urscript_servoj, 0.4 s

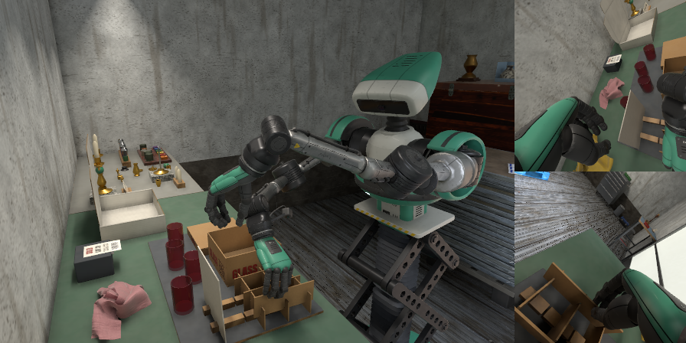R joints 76 2 -64 52 86 -68 -57, 573 112 98, 10 3 -99, -8 100 2, 0, tips 15 39 125, 21 54 126, 4 54 125, -13 50 122, -28 50 109. L joints 102 12 -52 30 79 -82 -33, 694 120 331, 0 0 -100, -65 76 0, 15, tips 15 -32 124, 22 -62 126, 4 -62 125, -13 -62 121, -28 -64 109. Torso joints 249. Base. Camera 975 748 651, -46 -84 -29, -87 49 -2
servoj([1.3285, 0.0379, -1.1241, 0.9125, 1.5013, -1.1847, -0.9976]) # right
rq_move(255) # right
set_thumb([0.015, 0.039, 0.125]) # right
set_index([0.021, 0.054, 0.126]) # right
set_middle([0.004, 0.054, 0.125]) # right
set_ring([-0.013, 0.050, 0.122]) # right
set_little([-0.028, 0.050, 0.109]) # right
servoj([1.7818, 0.2050, -0.9138, 0.5295, 1.3715, -1.4371, -0.5756]) # left
rq_move(216) # left
set_thumb([0.015, -0.032, 0.124]) # left
set_index([0.022, -0.062, 0.126]) # left
set_middle([0.004, -0.062, 0.125]) # left
set_ring([-0.013, -0.062, 0.121]) # left
set_little([-0.028, -0.064, 0.109]) # left
set_torso([0.249])
set_base([0.000, 0.000, 0.0000])

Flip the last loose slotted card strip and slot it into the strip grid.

servoj([1.3075, -0.0097, -1.1137, 0.7997, 1.5179, -1.1855, -1.0659]) # right
set_thumb([0.015, 0.046, 0.123]) # right
set_index([0.021, 0.049, 0.124]) # right
set_ring([-0.012, 0.047, 0.121]) # right
servoj([1.7818, 0.2056, -0.9139, 0.5312, 1.3715, -1.4382, -0.5741]) # left
rq_move(215) # left
